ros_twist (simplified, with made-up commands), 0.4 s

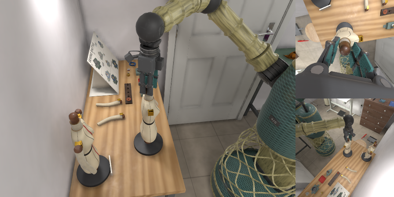R 793 -131 1151, 1 -1 -100, -58 -81 0, 38. Base. Camera 953 426 1614, -20 -71 -67, -96 27 0

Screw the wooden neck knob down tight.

twist: {linear: {x: 0.000, y: 0.000, z: 0.000}, angular: {x: 0.00, y: 0.02, z: 0.01}}
gripper: {position: 0.014}
cmd_vel: {linear: {x: 0.000, y: 0.000}, angular: {z: 0.000}}
